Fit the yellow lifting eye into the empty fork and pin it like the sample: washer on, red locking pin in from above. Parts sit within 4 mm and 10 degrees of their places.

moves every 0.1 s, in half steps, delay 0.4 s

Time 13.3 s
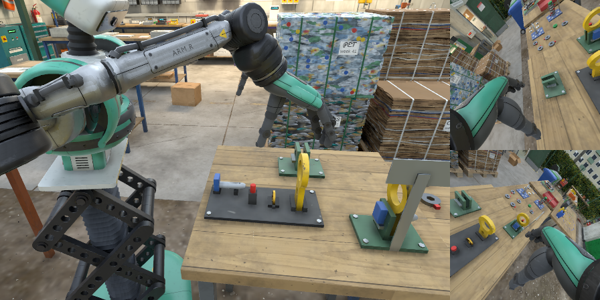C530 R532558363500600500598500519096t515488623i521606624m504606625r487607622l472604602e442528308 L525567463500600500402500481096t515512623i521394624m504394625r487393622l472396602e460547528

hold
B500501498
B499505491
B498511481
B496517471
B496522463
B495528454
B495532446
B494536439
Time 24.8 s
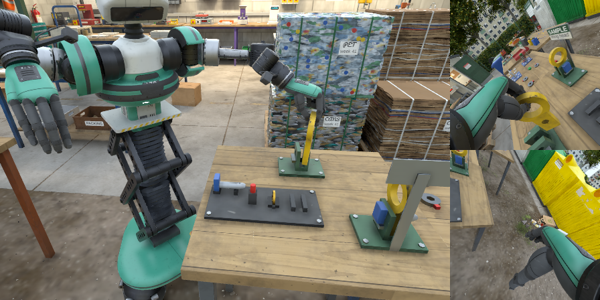C530 R418558371500600500563500422096t515488623i521606624m504606625r487607622l472604602e327528426 L565582435526596489409528532000t516455623i523448625m506454624r490457556l478458551e536552533

Lt501476488
hold
L497490504
L497490511500498500500
L496492518500496500500
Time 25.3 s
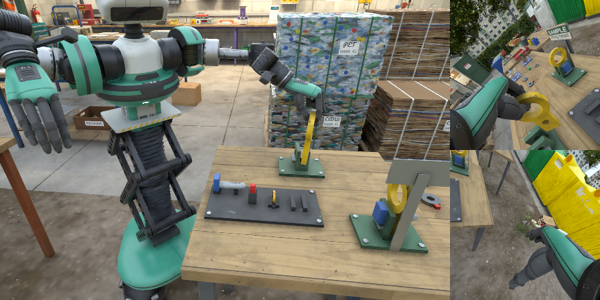C530 R418558371500600500563500422096t515488623i521606624m504606625r487607622l472604602e327528426 L564582435526596489409528532000t516455622i523448625m506454624r490457556l478458551e536552533

L497492520500496500500
L498492517t500476488
L496492514
L494494510
L493494508500496500500
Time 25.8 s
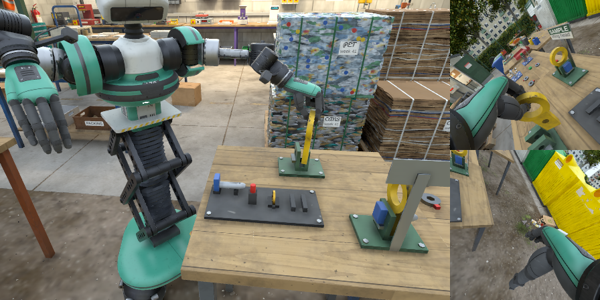C530 R418558371500600500563500422096t515488623i521606624m504606625r487607622l472604602e327528426 L564581437526596490409528531000t516456623i523448625m506454623r490457556l478458551e536552534

L492494507500492500500
L492494507500488500500
L496494509500482500500
L500494512500478500500
L503494514500478500500
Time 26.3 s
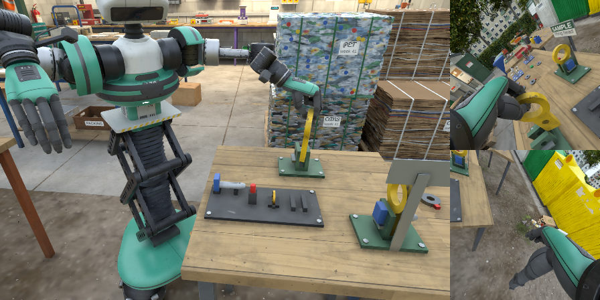C530 R418558371500600500563500422096t515488623i521606624m504606625r487607622l472604602e327528426 L564582440526596490408528529000t516456623i523448625m506454623r490457556l478458551e536552536

L503494514500484500500
L503494514500488500500
L502494512
L501494511500496500500
hold
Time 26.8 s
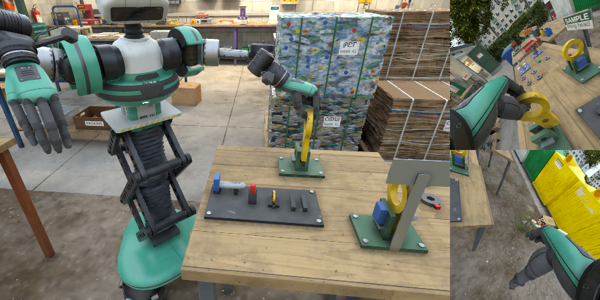C530 R418558371500600500563500422096t515488623i521606624m504606625r487607622l472604602e327528426 L564582442528596494405528514000t516456623i523448625m506454623r490457556l478458551e536552533

hold
L496492500t499476488
hold
L496492502
L496494509e502494508
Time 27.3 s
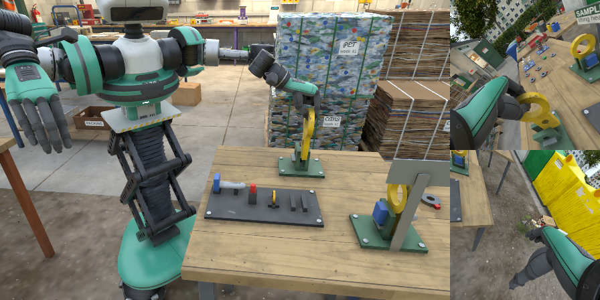C530 R418558371500600500563500422096t515488623i521606624m504606625r487607622l472604602e327528426 L565583445528596496404528508000t516456623i523448625m506454623r490457556l478458551e536553533

L498498517499500498500e502494517
L498500526e503498521
L500502530499498498500e503502530
L498508530e503504530
L499512528e502504529
